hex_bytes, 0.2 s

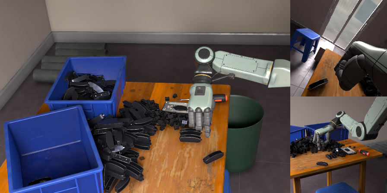R 131 938 1225, 1 95 -30, -29 -28 -91, 0, tips 28 53 97, 23 57 149, 7 53 90, -13 48 80. Camera 1058, -4 54 84, 100 8 0

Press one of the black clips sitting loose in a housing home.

7E77B98F3800800800FFF800800800800800800800800800800800800
